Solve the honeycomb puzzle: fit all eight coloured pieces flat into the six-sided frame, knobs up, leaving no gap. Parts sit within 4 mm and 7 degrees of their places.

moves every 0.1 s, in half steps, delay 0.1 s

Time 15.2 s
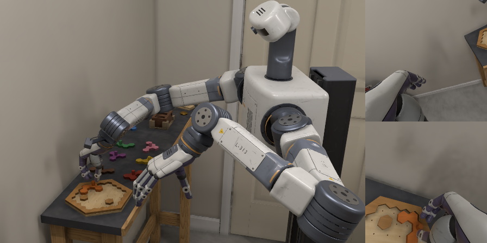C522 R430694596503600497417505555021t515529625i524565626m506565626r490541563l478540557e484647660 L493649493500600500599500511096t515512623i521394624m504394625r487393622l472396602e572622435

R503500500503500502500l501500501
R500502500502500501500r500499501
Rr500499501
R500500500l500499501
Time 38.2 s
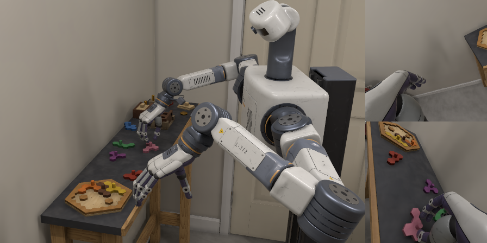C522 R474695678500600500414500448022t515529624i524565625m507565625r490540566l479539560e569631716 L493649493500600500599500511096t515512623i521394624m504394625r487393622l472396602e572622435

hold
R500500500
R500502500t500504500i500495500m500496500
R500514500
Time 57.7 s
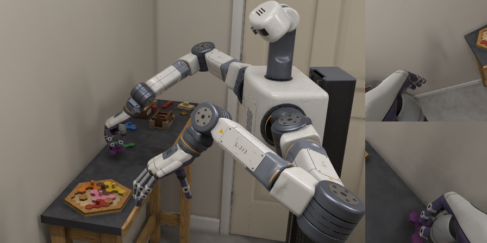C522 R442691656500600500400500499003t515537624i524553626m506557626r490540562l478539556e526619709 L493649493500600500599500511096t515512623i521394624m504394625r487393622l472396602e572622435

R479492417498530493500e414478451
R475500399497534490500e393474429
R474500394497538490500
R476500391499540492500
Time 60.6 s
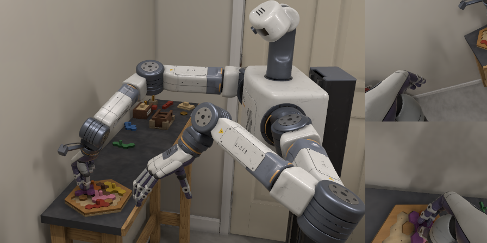C522 R426695584514599492435515574003t516536624i524553626m506556626r490541560l479540554e476620638 L493649493500600500599500511096t515512623i521394624m504394625r487393622l472396602e572622435

R503510500506500512500
R505510496510500517500
R505510496511500518500
R507510498510500517500
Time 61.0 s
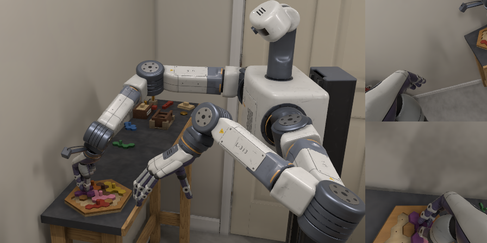C522 R426697584506600496434507575003t515535625i524552626m506555625r490541560l479540554e476621637 L493649493500600500599500511096t515512623i521394624m504394625r487393622l472396602e572622435

R505508496508500516500
hold
R501502498502500504500
hold
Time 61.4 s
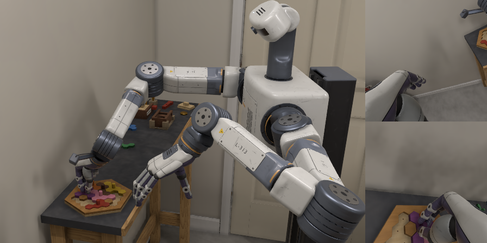C522 R427698584496600502434496575003t515536625i524553626m506555626r490541560l479540554e476621635 L493649493500600500599500511096t515512623i521394624m504394625r487393622l472396602e572622435

hold
Rt500505499i500499500m500497499
R500500500501500498500t500502500m500499500
Rt500499500i500501500m500501500
Rt500497500i500503500m500503500
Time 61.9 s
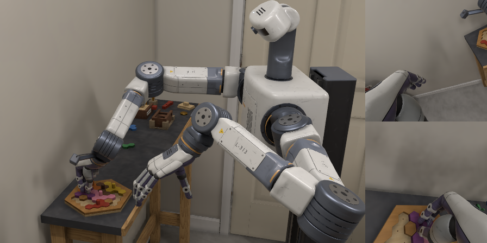C522 R427698583495600502434495575004t516536625i524553626m506556626r490541560l479540554e476621635 L493649493500600500599500511096t515512623i521394624m504394625r487393622l472396602e572622435

Rt500495500i500505500m500505500
R500496500t500490499i499510499m500510499r500500502l500500502
R500480500t500490499i500510499m500507499l500500503e502480504
R500462503t500496499i500507500l500500503
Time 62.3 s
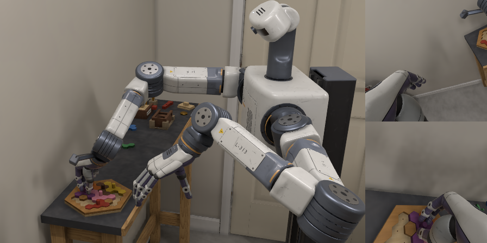C522 R427698584496600502434495575015t516531625i524558626m506562626r490541560l479540554e476621635 L493649493500600500599500511096t515512623i521394624m504394625r487393622l472396602e572622435

R503458517499502502500t500501500r500500502
R507466535499504502500l500500502
R511480566500508503500r500500502
R512492591500510503500t499501500r500500502e513486577
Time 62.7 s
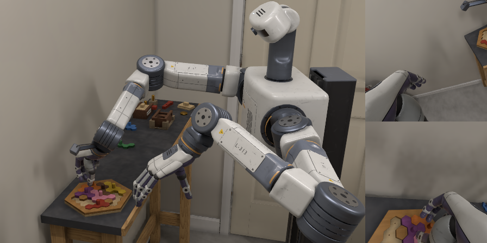C522 R428690587495600502435495575024t516527624i524566626m506566625r490541563l478540557e476616639 L493649492500600500599500511096t515512623i521394624m504394625r487393622l472396602e571623435

R516500609500512503500e519486586
R519502616500512503500r500499501l500499501e527486595
R519500619501512506500r500499501e533490594
R519500619501512506500e540494597
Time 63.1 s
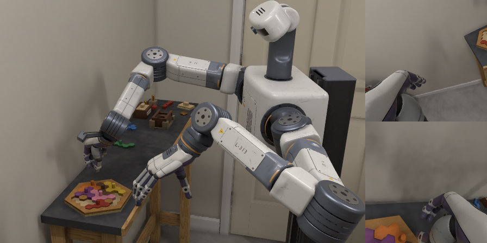C522 R430689608492600503441493580023t515528624i524565626m506566625r490541565l478540559e480613657 L493649493500600500599500511096t515512623i521394624m504394625r487393622l472396602e572622435

R521500617499512504500l501500500e545494590
R519500619499512504500
R519498619499512504500
R519500619502512504500
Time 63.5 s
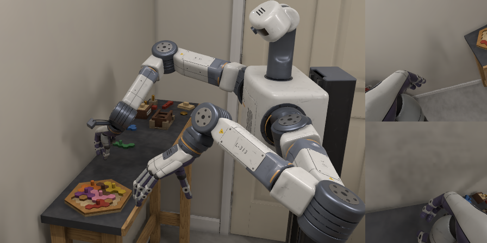C522 R434689633489599503448492585023t515528624i524565626m506566625r490540566l479539559e489611677 L493649493500600500599500511096t515512623i521394624m504394625r487393622l472396602e572622435

R519500619501514506500e564502575
R519500619499512504500e569502571
R519500616499512504500e577520571
R519500619499512504500
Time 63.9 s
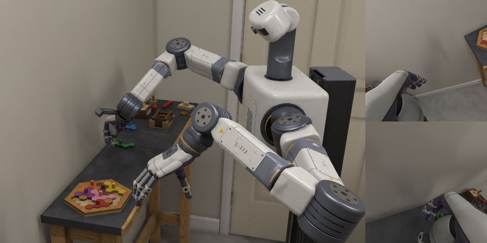C522 R438689658486599504456490589023t515528624i524565626m506566625r490540566l479539559e503612694 L493649493500600500599500511096t515512623i521394624m504394625r487393622l472396602e572622435

R519502619501512506500
R518500617501512506500
R519500616499514504500
R519500616498514506500
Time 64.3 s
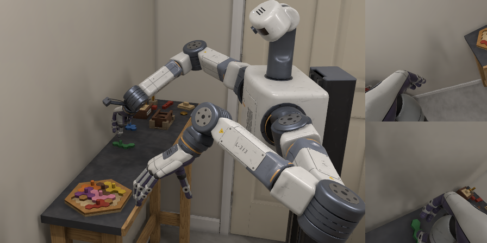C522 R441689683483598505465489593023t515528624i524565626m506566625r490540566l479539559e519617706 L493649493500600500599500511096t515512623i521394624m504394625r488393622l472396602e572622435

R519500619498512506500
R519500619501512506500
R519500616501512506500
R520504611498512506500
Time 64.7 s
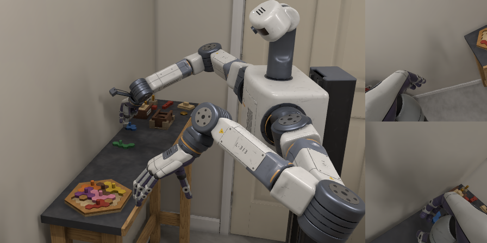C522 R445689707480598505474490596023t515528624i524565626m506566625r490540566l479539559e534621713 L493649493500600500599500511096t515512623i521394624m504394625r487393622l472396602e572622435

R516512596499510504500
R511520573499508504500
R506522542
R504518518
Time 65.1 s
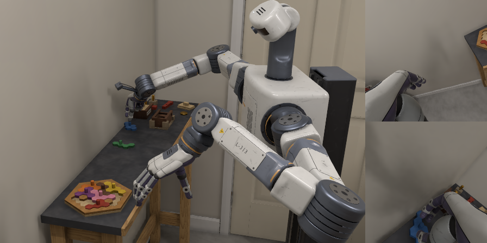C522 R447692728477597506481490598023t515528624i524565626m506566625r490540566l479539559e542623715 L493649493500600500599500511096t515512623i521394624m504394625r488393622l472396602e572622435

R501510506
hold
hold
hold
R500516497t500505500i500494500m500496500
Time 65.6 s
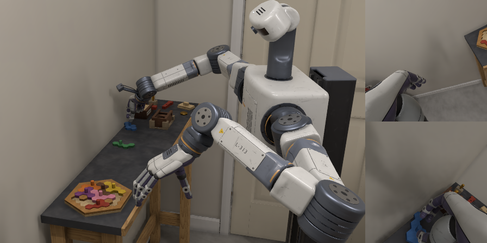C522 R448694730476597506481490598023t515528624i524565626m506566625r490540566l479539559e542623715 L493649493500600500599500511096t515512623i521394624m504394625r487393622l472396602e572622435

R500532497
R500530500t500505500i500494500m500496500
R499516502t500505500i500494500m500496500
Rt500505500i500494500m500496500
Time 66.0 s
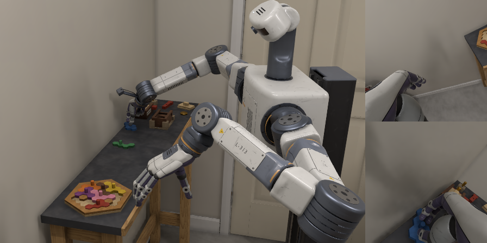C522 R448699730476597506481490598013t515532624i524560626m506562625r490540566l479539559e540623715 L493649493500600500599500511096t515512623i521394624m504394625r487393622l472396602e572622435

Rt500505500i500493499m500496500
Rt500500499i499498499m500495500
Rm500495500
Rt501505498i499497499m500500499
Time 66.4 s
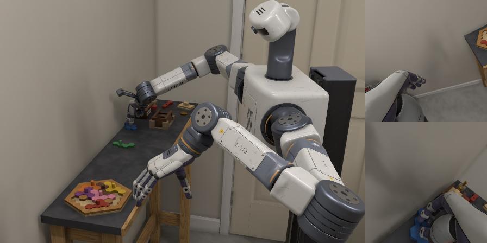C522 R448699730476597506482490598005t514536625i524554626m506557625r490540566l479539559e540623715 L493649493500600500599500511096t515512623i521394624m504394625r487393622l472396602e572622435

R500496500t501508498r500500498l500500498
R500470500t501508499r500500497
R500444497t501506499m500499500l500500497
R499434484t501504500i499496499r500500497
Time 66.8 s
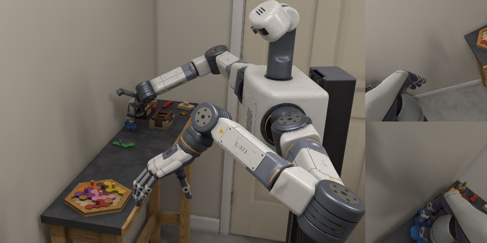C522 R448697730476597506481490598004t515537624i524555626m506558625r490540564l479539558e541623715 L493649493500600500599500511096t515512623i521394624m504394625r487393622l472396602e572622435

R496444465501498498500m500497499r499501498l500501498
R491466438502494497500
R486488415502490497500
R484500397504488498500
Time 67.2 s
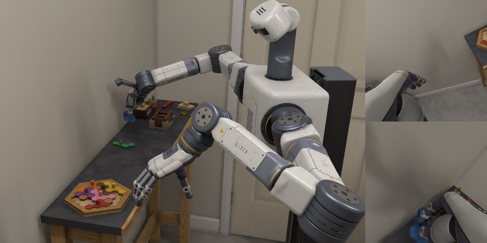C522 R447686723477597506480489597004t514537625i524554626m506557625r490541561l478540555e542622715 L493649493500600500599500511096t515512623i521394624m504394625r488393622l472396602e572622435

R483500388504488498500e449488485 Le500502500
R483500385502488497500e440484480
R483498385504488495500e435484477
R484502387504488495500t501506498r500500499e431486472
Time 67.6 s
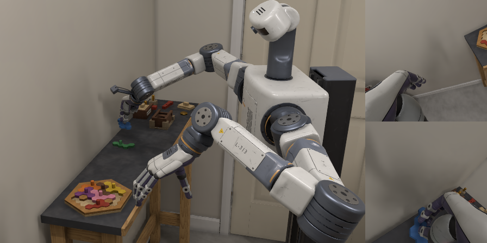C522 R444686700478597507471487595004t514536625i524554626m506557625r490541561l478540555e532620712 L493649493500600500599500511096t515512623i521394624m504394625r487393622l472396602e572622435

R484500387502488497500 Le500498500
R483500385502488497500l501500499
R483500385502486497500
R484502387504486495500
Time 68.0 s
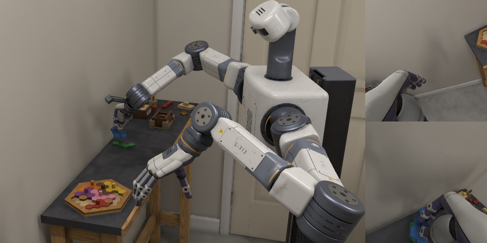C522 R441685676479598508463485592004t515537625i524554626m506557625r490541560l479540555e517617705 L493648493500600500599500511096t515512623i521394624m504394625r487393622l472396602e572622435

R483500388502488497500
R483500385502488497500
R483500385502488497500e426486425
R484500387501488496500e429484418
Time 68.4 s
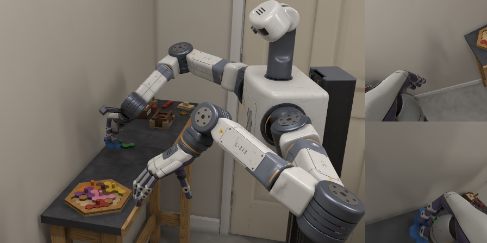C522 R438686652481598508454484587003t515537624i524553626m506558625r490541560l479540554e501617693 L493649493500600500599500511096t515512623i521394624m504394625r487393622l472396602e572622435

R483498385502488497500e436488418
R484500387502486497500e443498416
R484500387502486497500e448504412
R483500388502488497500e453506408
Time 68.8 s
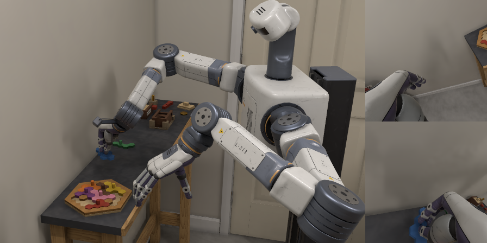C522 R435686631483598508447484583003t515537624i524553626m506558625r490541560l479540554e488615675 L493649493500600500599500511096t515512623i521394624m504394625r487393622l472396602e572622435

R483500388502488497500e458504402
R483500385502486497500e466504405
R483500385502486497500e471510401
R484500387501488496500e478506402
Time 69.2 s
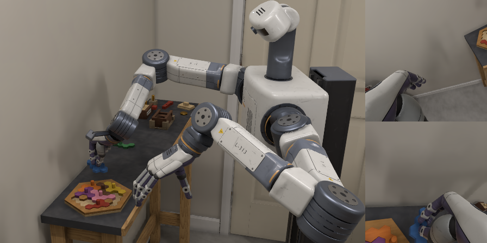C522 R432686605485598509438483577003t515537624i524553626m506558625r490541560l479540554e479616655 L493649493500600500599500511096t515512623i521394624m504394625r487393622l472396602e571623435

R486502388501488496500
R486502395501488498500
R487506406501490498500
R491506431501492498500
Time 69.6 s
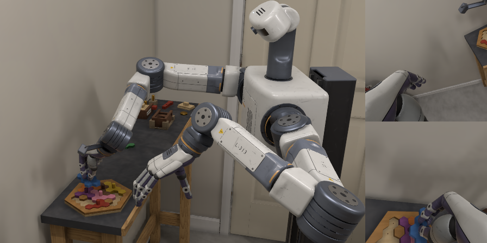C522 R429686581487599509431484571003t515537624i524553626m506558625r490541560l479540554e476618635 L493649493500600500599500511096t515512623i521394624m504394625r487393622l472396602e571623435

R494506458t499505498m500497499
R496502482500498500500
hold
hold
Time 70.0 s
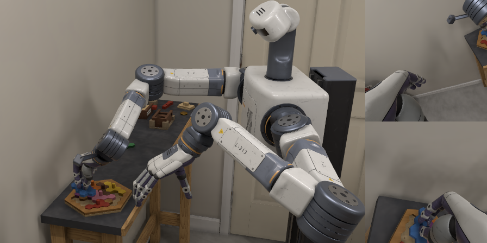C522 R428687571488599510429484568003t514537624i524553626m506558625r490541560l479540554e476620625 L493649493500600500599500511096t515512623i521394624m504394625r487393622l472396602e572623435

hold
Rt501504499
hold
hold
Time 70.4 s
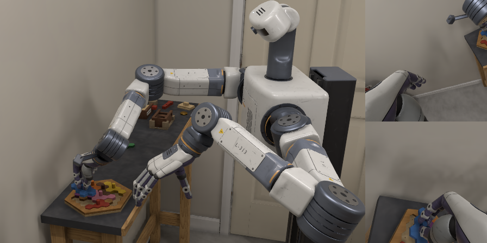C522 R428687571487599510428484568003t514537624i524553626m506558625r490541560l479540554e476620625 L493649493500600500599500511096t515512623i521394624m504394625r487393622l472396602e572623435

R497504498506492492500
R495512496509488484500e501498486
R496528495507490488500e502506487
R500538497
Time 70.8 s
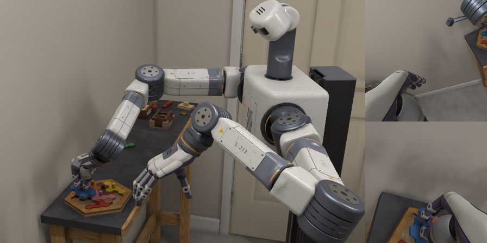C522 R427689570493599513424487564003t514537624i524553626m506557625r490541560l479540554e476620623 L493648493500600500599500511096t515512623i521394624m504394625r487393622l472396602e572622435

R501536498
R497520500
R497510498
R498504496
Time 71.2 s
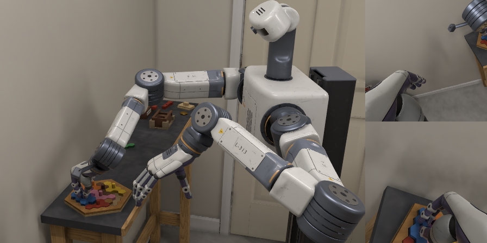C522 R427695570494599514423487563003t514537624i524553626m506557625r490541560l479540554e476624622 L493649493500600500599500511096t515512623i521394624m504394625r487393622l472396602e572622435

R500504497493500502500
R502506501488500506500
R504508505483500510500
R504508508480500510500
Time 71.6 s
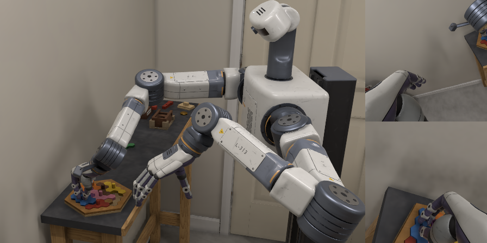C522 R427696570491599508424488563003t514537624i524553626m506557625r490541560l479540554e476624624 L493649493500600500599500511096t515512623i521394624m504394625r487393622l472396602e572622435

R504508508480500510500
R502508507486500509500
R502506504491500506500
hold
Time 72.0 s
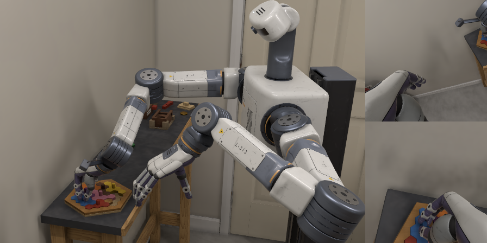C522 R428698571484599496424491565003t514537624i524553626m506557625r490541560l479540554e476626631 L493649493500600500599500511096t515512623i521394624m504394625r487393622l472396602e572622435

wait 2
R500500500t500502500i500499500m500499500
Rt500499500i500500501m500499500
Rt500498500i500502500m500502500
R500500500t500496500i500506501m500504500
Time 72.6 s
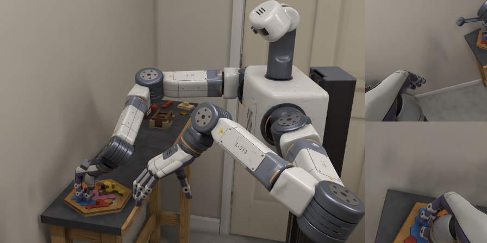C522 R428698571484599495424491565004t514536625i524554626m506558625r490541560l479540554e476626633 L493649493500600500599500511096t515512623i521394624m504394625r487393622l472396602e572622435

Rt500491500i499508499m500510500r500500502l500500501
R500496500t501492500i501515499m500507500l500499502
R500480500t501496500i500512499m500503500l500499504e498480499
R500464503i500505499r500500502 Le498500499
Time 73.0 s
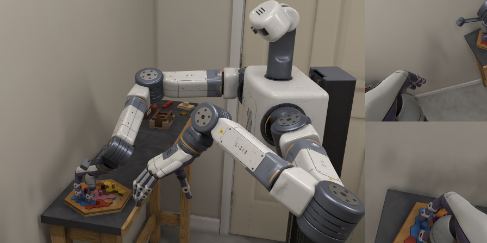C522 R428697571484599495424491565020t514529625i524561626m506566625r490541562l479540555e476626633 L493649493500600500599500511096t515512623i521394624m504394625r487393622l472396602e572622435

R502460514500502500500i500499499r500500502
R504466535500504497500r500500502l500500502
R510482567501508496500i500499500r500500502
R513492594501510496500r500500502
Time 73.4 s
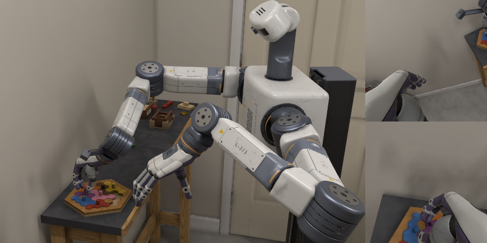C522 R428690574485599495425492566023t515528624i524565625m506565625r490541564l478539559e476620636 L493649492500600500599500511096t515512623i521394624m504394625r487393622l472396602e572622435

R515500611499512494500l501500500
R516500616499512494500e523488594
R518500617501512496500e530486597
R519500619501512496500e536492593
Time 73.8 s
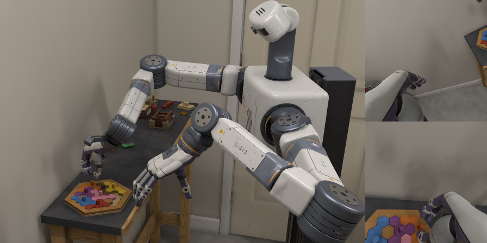C522 R431689596488599496430494571022t515528625i524565626m506565625r490541566l479539560e479618655 L493649493500600500599500511096t515512623i521394624m504394625r487393622l472396602e572623435

R519500619500514493500e541492590
R518500620500514493500e548492590
R517500622502512494500e553494586
R518500620502512494500e557498582
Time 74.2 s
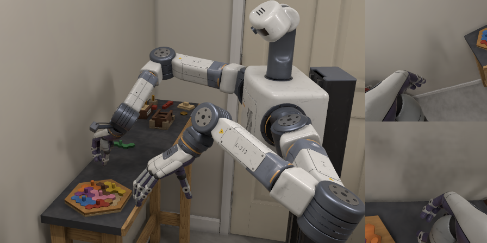C522 R435689621491600497437497578022t515528625i524565626m506565625r490541566l479539560e487616674 L493649493500600500599500511096t515512623i521394624m504394625r487393622l472396602e572622435

R518500617501512496500e560496574
R517500619501514496500
R518500617502514494500
R518498617502512494500
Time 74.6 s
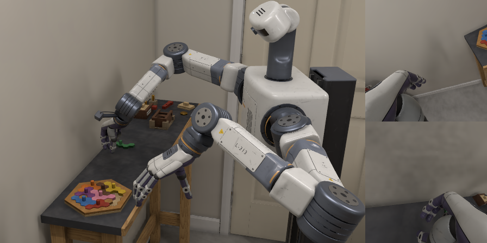C522 R438689646494600498444498583022t515528625i524565626m506565625r490541566l479539560e500616691 L493649493500600500599500511096t515512623i521394624m504394625r487393622l472396602e572623435

R518502620501512496500e568506555
R517506615501512496500e564504548
R516516596501512496500e546504532 Le498502499
R510526574502508497500
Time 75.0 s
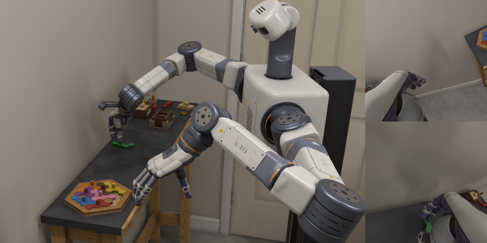C522 R442690670498600499452500588022t515528625i524565626m506565625r490541566l479539560e514617703 L493648493500600500599500511096t515512623i521394624m504394625r487393622l472396602e572621435

R505526544
R503520520501502498500
R501512506
R500506500
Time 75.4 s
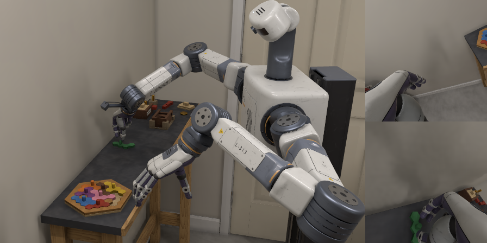C522 R443694681500600500455500589022t515528625i524565626m506565625r490541566l479539560e518619706 L493649493500600500599500511096t515512623i521394624m504394625r487393622l472396602e572623435

hold
hold
R500512500t500505500i500495500m500495500
R500524500
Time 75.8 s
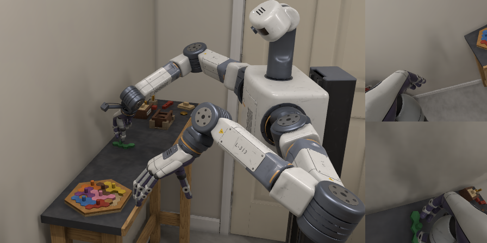C522 R443695681500600500455500590022t515528625i524565626m506565625r490541566l479539560e518619705 L493649493500600500599500511096t515512623i521394624m504394625r487393622l472396602e572623435

R500524500t500505500i500494500m500495500
R498514499t500505500i500494500m500495500
Rt500505500i500494500m500495500
Rt500505500i500494500m500495500
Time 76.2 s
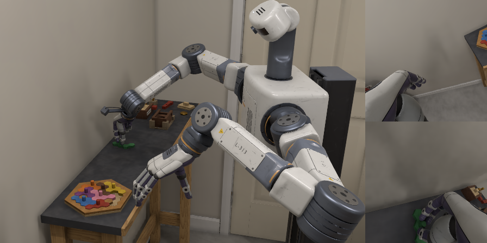C522 R443700681500600500455500590010t515534625i524559626m506559625r490541566l479539560e517620705 L493649493500600500599500511096t515512623i521394624m504394625r487393622l472396602e572623435

Rt500501500i500497500m500495500
Rt500504499i499497499m500498499
Rt501507497i499497498r500500498l500500498
R500496500r500500497
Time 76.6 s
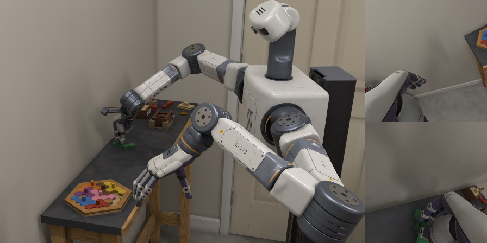C522 R443700681500600500455500590005t515535625i524555626m506555626r490541566l479539560e517620705 L493649493500600500599500511096t515512623i521394624m504394625r487393622l472396602e572623435

R500474500t501506498l500500497
R502450497m500497499r500500497
R503444482500492503500l501501498
R505456464500482503500
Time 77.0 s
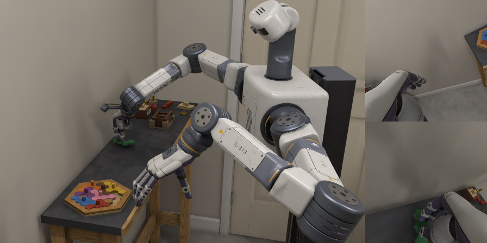C522 R443694681500600500455500590004t515537624i524555625m507556626r490541562l479539557e518619706 L493649493500600500599500511096t515512623i521394624m504394625r487393622l472396602e572623435

R504474434502466504500t500505499r500501498l500501498e498490499
R506492408502454504500e487490490
R509500387504444505500e480492487 Le498502499
R512500380504440505500e473496483
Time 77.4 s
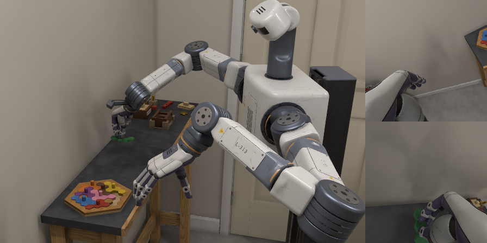C522 R444688668497600501437498577004t515536624i524555625m507556626r490541560l479540554e518617705 L493649493500600500599500511096t515512623i521394624m504394625r487393622l472396602e572623435

R513498375504438505500
R511502377505438506500
R510502376505438506500
R510502376506438505500e451492462
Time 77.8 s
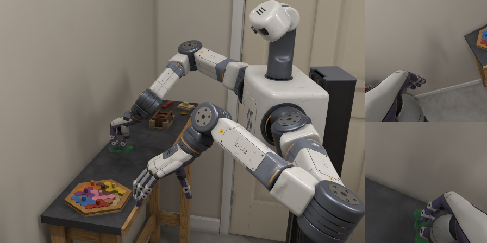C522 R447688643492600502410492543004t515536625i524555625m507556626r490541560l478540554e511617701 L493649493500600500599500511096t515512623i521394624m504394625r487393622l472396602e572622435

R511500377506440505500e449488458
R511498377506440505500e446490448
R511500377509438504500e446492445
R510502378509440504500e447490441
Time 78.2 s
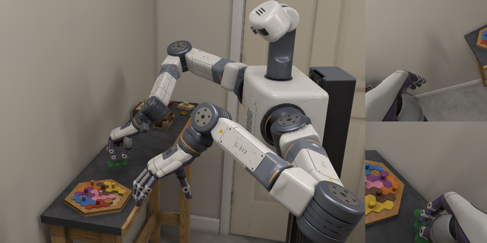C522 R449688617488599503401488500004t515536624i524555625m507556626r490541560l478540554e501615692 L493649493500600500599500511096t515512623i521394624m504394625r487393622l472396602e572623435

R510502378509440504500e447490431
R510502378510440503500e449488425
R509502387510444503500e456488428
R508506399509450504500e462490430 Le500500500
